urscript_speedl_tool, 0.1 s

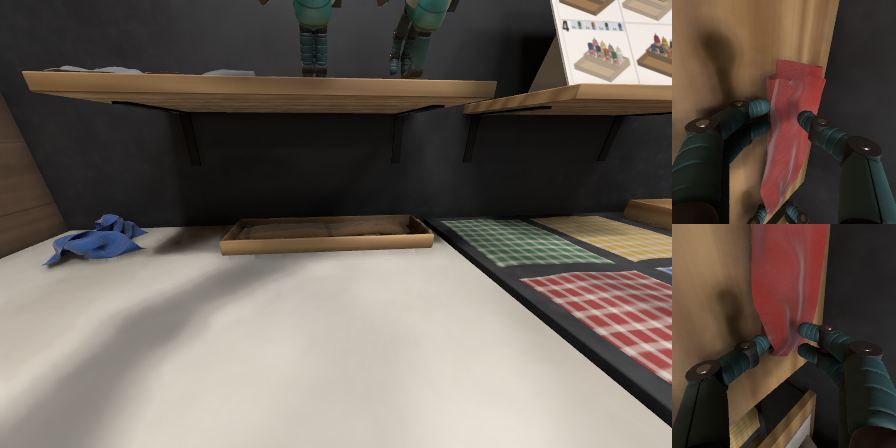R 128 -105 511, -7 69 72, -6 -72 69, 27, tips 0 -23 145, 12 22 146, -12 21 146. L -42 -105 498, -7 69 72, -7 -72 69, 27, tips 0 22 145, 12 -22 146, -12 -22 147. Base. Head -5 22. Camera 250, 0 38 93, 100 0 0

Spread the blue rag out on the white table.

speedl(in_tool([0.000, -0.026, -0.032, 0.04, 0.00, 0.00]), a=5) # right
rq_move(201) # right
set_thumb([0.000, 0.000, 0.000]) # right
set_index([0.000, 0.000, 0.000]) # right
set_middle([0.000, 0.000, 0.000]) # right
speedl(in_tool([0.002, -0.025, -0.031, 0.04, 0.00, 0.00]), a=5) # left
rq_move(201) # left
set_thumb([0.000, 0.000, 0.000]) # left
set_index([0.000, 0.000, 0.000]) # left
set_middle([0.000, 0.000, 0.000]) # left
set_base([0.000, 0.000, 0.00])
set_head([0.00, 0.00])
